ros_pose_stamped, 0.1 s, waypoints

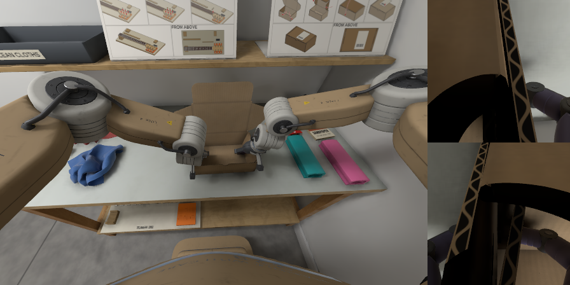R 473 -174 807, 42 0 -91, 1 100 1, 21, tips 0 -15 130, 0 23 130. L 476 59 814, 58 5 -81, -2 100 5, 5, tips 0 12 130, 0 -10 130. Base. Head -3 49. Camera 104 -5 1313, 66 -3 -75, -5 -100 0
right_pose: {position: {x: 0.4726, y: -0.1742, z: 0.8069}, orientation: {x: 0.007, y: 0.976, z: 0.002, w: 0.218}}
right_gripper: {position: 0.0209}
right_thumb: {thumb_x: 0.0000, thumb_y: -0.0148, thumb_z: 0.1302}
right_index: {index_x: 0.0000, index_y: 0.0227, index_z: 0.1301}
left_pose: {position: {x: 0.4756, y: 0.0586, z: 0.8137}, orientation: {x: -0.003, y: 0.951, z: 0.027, w: 0.308}}
left_gripper: {position: 0.0054}
left_thumb: {thumb_x: 0.0000, thumb_y: 0.0115, thumb_z: 0.1303}
left_index: {index_x: 0.0000, index_y: -0.0105, index_z: 0.1297}
base: {forward: 0.0000, left: 0.0000, turn_left: 0.000}
head: {pan: -0.051, tilt: 0.852}

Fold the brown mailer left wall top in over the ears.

right_pose: {position: {x: 0.4724, y: -0.1736, z: 0.8044}, orientation: {x: 0.006, y: 0.978, z: 0.003, w: 0.211}}
right_gripper: {position: 0.0001}
right_thumb: {thumb_x: 0.0000, thumb_y: -0.0074, thumb_z: 0.1241}
right_index: {index_x: 0.0000, index_y: 0.0054, index_z: 0.1220}
left_pose: {position: {x: 0.4746, y: 0.0593, z: 0.8048}, orientation: {x: -0.003, y: 0.942, z: 0.032, w: 0.335}}
left_gripper: {position: 0.0012}
left_thumb: {thumb_x: 0.0000, thumb_y: 0.0064, thumb_z: 0.1276}
left_index: {index_x: 0.0000, index_y: -0.0062, index_z: 0.1270}
base: {forward: 0.0000, left: -0.0001, turn_left: 0.000}
